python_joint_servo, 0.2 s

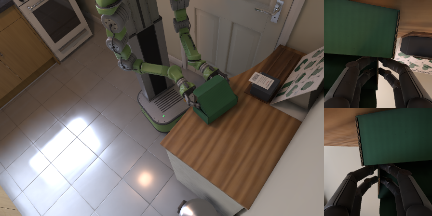R joints -33 -17 7 103 -62 -45 1, 552 -69 899, 99 -7 -12, 8 99 8, 0, tips 18 -4 146, 18 9 146, -18 7 146, -18 -6 145. L joints -23 -23 12 104 101 33 158, 553 119 898, 99 7 -12, -8 99 -8, 0, tips 18 5 147, 18 -8 147, -18 -8 146, -18 6 147. Torso joints 691. Base. Camera 1038 -482 1962, -48 19 -85, 58 80 -14
right.servo_j([-0.580, -0.294, 0.131, 1.806, -1.073, -0.788, 0.011])
right.gripper.move(0.000)
right.move_thumb(0.018, -0.004, 0.146)
right.move_index(0.018, 0.009, 0.146)
right.move_middle(-0.018, 0.007, 0.146)
right.move_ring(-0.018, -0.006, 0.145)
left.servo_j([-0.405, -0.404, 0.210, 1.810, 1.765, 0.579, 2.752])
left.gripper.move(0.000)
left.move_thumb(0.018, 0.005, 0.147)
left.move_index(0.018, -0.008, 0.147)
left.move_middle(-0.018, -0.008, 0.146)
left.move_ring(-0.018, 0.006, 0.147)
torso.move(0.691)
base.move(0.000, 0.000, 0.000)

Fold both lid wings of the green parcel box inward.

right.servo_j([-0.582, -0.291, 0.130, 1.801, -1.072, -0.789, 0.007])
right.move_thumb(0.018, 0.011, 0.138)
right.move_index(0.018, -0.013, 0.134)
right.move_middle(-0.018, -0.014, 0.134)
right.move_ring(-0.018, 0.013, 0.136)
left.servo_j([-0.397, -0.404, 0.209, 1.806, 1.765, 0.561, 2.743])
left.move_thumb(0.018, 0.006, 0.147)
left.move_index(0.018, -0.009, 0.147)
left.move_middle(-0.018, -0.009, 0.146)
left.move_ring(-0.018, 0.007, 0.147)
